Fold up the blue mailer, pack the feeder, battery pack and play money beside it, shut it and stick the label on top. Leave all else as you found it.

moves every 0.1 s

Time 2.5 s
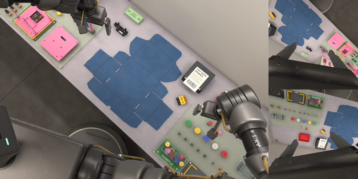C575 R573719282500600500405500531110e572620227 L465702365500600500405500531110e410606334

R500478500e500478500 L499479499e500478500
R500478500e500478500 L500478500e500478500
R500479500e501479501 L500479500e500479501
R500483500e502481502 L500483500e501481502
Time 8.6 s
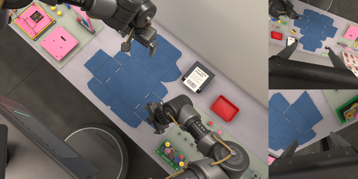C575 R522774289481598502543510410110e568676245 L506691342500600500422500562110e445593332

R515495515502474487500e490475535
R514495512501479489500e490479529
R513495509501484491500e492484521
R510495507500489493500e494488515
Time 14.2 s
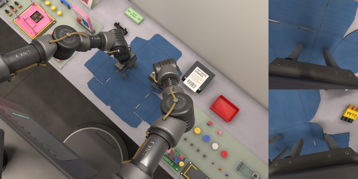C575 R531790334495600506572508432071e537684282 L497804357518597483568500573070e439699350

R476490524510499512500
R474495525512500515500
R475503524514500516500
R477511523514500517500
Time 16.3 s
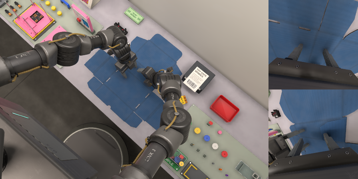C575 R514796349459582539560557444070e537699273 L498804357518597483568500573070e441703345

hold
hold
L501510499e493509497
Le488513499
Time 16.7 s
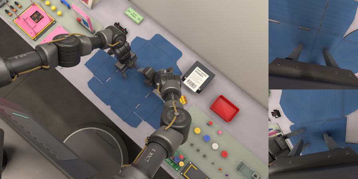C575 R514796349459582539560557444070e537699273 L498804357518597483568500573070e441703344

Le486516499
Le486516498
Le488516496
Le488517494
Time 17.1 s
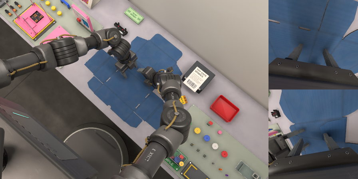C575 R514796349459582539560557444070e537699273 L498804357518597483568500573070e436708345

Le488518491
Le489518489
Le490518487
Le491518485
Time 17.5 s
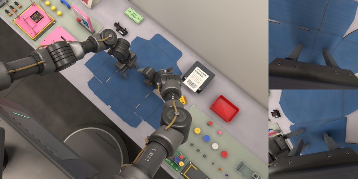C575 R515796349459582539560557444070e537699273 L498804357518597483568500573070e431715342

Le492518482
Le494517481
R503488500498504503500 L500506499
R506464496495511506500e535475485 L500499499e494510489
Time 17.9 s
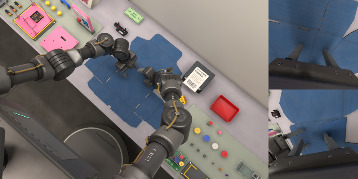C575 R514795349458582539559557442070e538698272 L498804357518597483568500573070e428721336

R508459494489522509500 L498484497
R504477493484531512500 L496466493501500499500
R498497494481535514500 L486462484506500499500e483522474
R496505496482535514500 L471475470512499499500e471532460
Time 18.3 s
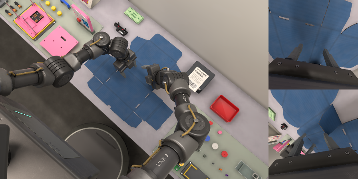C575 R517785347460583539522550416070e547693267 L496794354519597485568498573070e424727329

R496508498482534513500 L461488460516498499500e459538444
R496510498481536513500 L457493453518498499500e448538438
R495512500481536514500 L458494451517498499500e438529453
R491516502484533514500 L462496454515499497500e431518484
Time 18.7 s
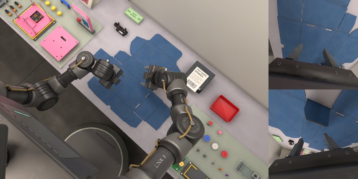C575 R515789346462585536470526408070e543699267 L479790337521597508566480573070e404742308

R486519506487531513500 L466498457512500495500e430507518
R486521507490525510500 L470501462510500495500
R490521506493517507500 L473503464508500495500
R494521504496511504500 L475503467507500495500
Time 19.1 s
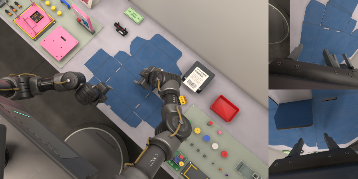C575 R510796348462585537437506422070e535705269 L467789321527593524563464569070e381741322

R496519503497508503500 L474503467507500496500e505475561
R497512501 L472503465508500496500e524477545
R500503501500502500500 L471503465509500496500
L478503475507500497500
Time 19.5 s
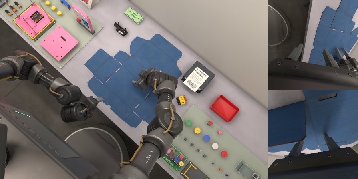C575 R509801349463585537431502427070e529708271 L456790307533588534560452564070e388732341

L490501488
hold
hold
hold
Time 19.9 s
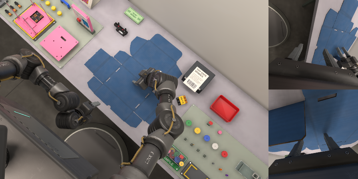C575 R509801349463585538431502428070e530708271 L453790304534587537559450563070e390732341

hold
R499504500 L501514497
R499507501 L501528494
R498507501 L502533495500500500500
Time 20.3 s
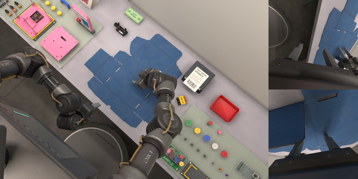C575 R509803349463585538431502428070e528708272 L453796303534586537559450563070e398729343

R498505500 L502529496
R492505493500500500500 L501518498
R485505485
R480505478
